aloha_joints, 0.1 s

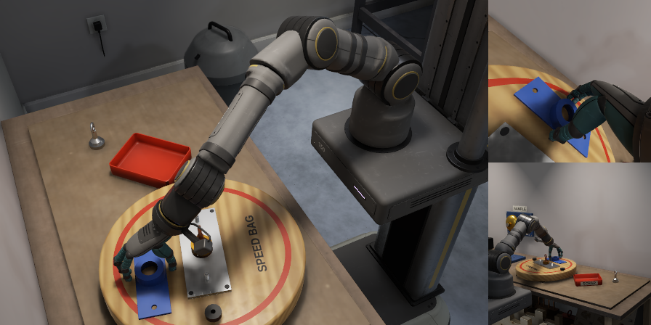R joints -2 49 27 70 -59 44 66, 645 150 948, 0 0 -100, 97 -24 0, 64, tips 12 1 105, 18 77 106, 4 77 105. Torso joints 567. Base. Camera 706 725 1752, -28 -65 -70, -91 42 -2
[-0.041, 0.860, 0.469, 1.222, -1.035, 0.763, 1.159, 0.79, 0.012, 0.001, 0.105, 0.018, 0.077, 0.106, 0.004, 0.077, 0.105, 0.567, 0.000, 0.000, 0.000]

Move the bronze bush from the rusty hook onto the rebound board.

[-0.024, 0.809, 0.501, 1.206, -0.988, 0.818, 1.098, 0.79, 0.012, 0.000, 0.105, 0.018, 0.077, 0.106, 0.004, 0.077, 0.105, 0.567, 0.000, 0.000, 0.000]
